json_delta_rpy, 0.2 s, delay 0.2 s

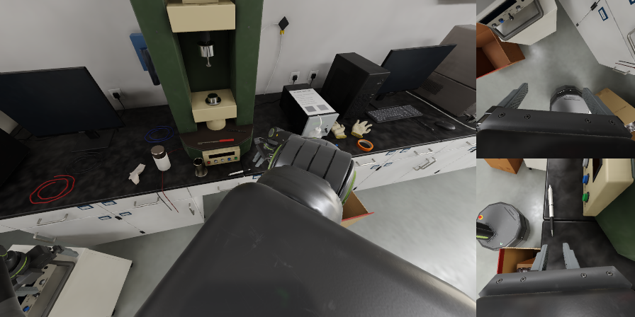R 321 -604 45, 26 39 -88, 79 -61 -3, 29. L 641 233 123, 0 0 -100, 0 -100 0, 110. Camera 97 -67 786, 34 -53 -78, -84 -55 0

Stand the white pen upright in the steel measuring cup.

{"right": {"position": {"x": 4.5, "y": 9.2, "z": -5.0}, "rotation": {"roll": 1.5, "pitch": -2.3, "yaw": -0.9}, "grip": 0.33}, "left": {"position": {"x": 0.5, "y": 0.1, "z": -0.4}}}
